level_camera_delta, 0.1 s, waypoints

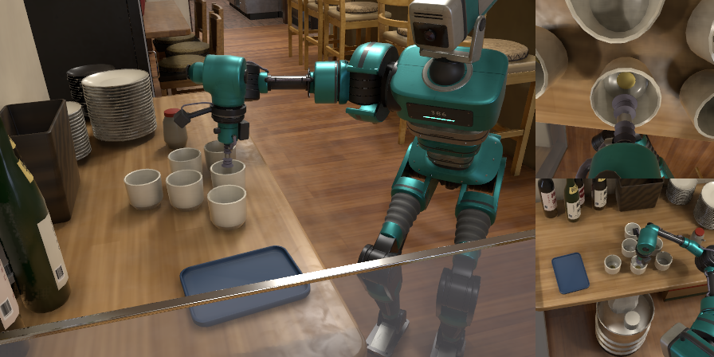R -98 413 846, -9 99 -5, -57 0 82, 40. Camera 480, -2 47 88, 100 4 0

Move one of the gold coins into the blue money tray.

R500525500500500500500
